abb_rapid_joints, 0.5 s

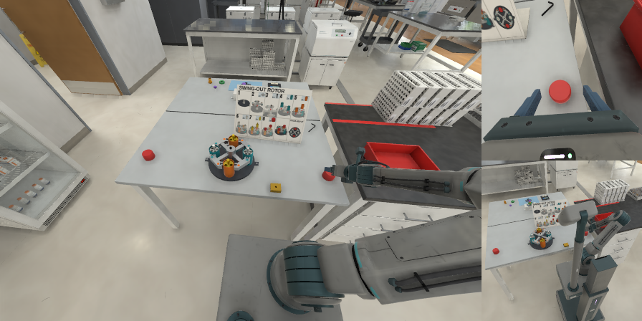R joints 86 42 57 130 -142 11 -84, 498 -246 78, 65 -3 -76, -5 -100 0, 84. Torso joints 533. Base. Head 6 50. Camera 0 158 690, 64 7 -76, 11 -99 0
MoveAbsJ [86.2,42.3,56.8,129.8,-141.6,11.2,-84.4], vmax, fine, tool0;
g_MoveTo 83.8;
Set_torso [532.6];
Set_base [0.0,0.0,0.0];
Set_head [6.0,49.9];

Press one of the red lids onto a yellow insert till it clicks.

MoveAbsJ [82.3,50.1,54.6,128.0,-143.8,17.2,-85.0], vmax, fine, tool0;
